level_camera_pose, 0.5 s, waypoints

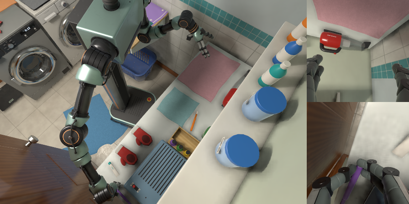R -222 1154 -105, 5 100 -3, 30 2 95, 4, tips 0 -11 146, 12 6 145, -12 13 147. L 346 886 725, 72 64 -25, 33 0 95, 126, tips 0 75 145, 12 -74 147, -12 -74 147. Base. Camera 2033, 0 93 37, 100 0 0
R445788224505600497530502595004t500500500i500500500m500500500 L587721431572564475533500595126t500500500i500500500m500500500 B500500500

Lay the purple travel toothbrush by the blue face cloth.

R436788232504600498529501596000t500506497i500500501m500491497 L587722431572564475533500595126
